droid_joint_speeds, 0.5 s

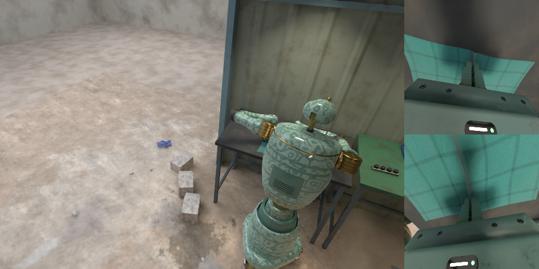R joints 86 -10 -92 80 -140 108 -43, 414 128 14, 0 -1 -100, 99 14 0, 3. L joints 71 73 -75 128 104 -100 4, 385 316 15, 0 0 -100, 99 15 0, 4. Torso joints 243. Base. Camera -1156 -164 1206, 65 47 -60, 61 -80 2

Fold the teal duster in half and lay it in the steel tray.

[0.34, 0.00, 0.19, 0.11, 0.17, 0.28, -0.07, 1.00, 0.42, 0.07, 0.15, 0.11, 0.69, -0.48, 0.25, 1.00, 0.001, 0.000, 0.000, 0.000]
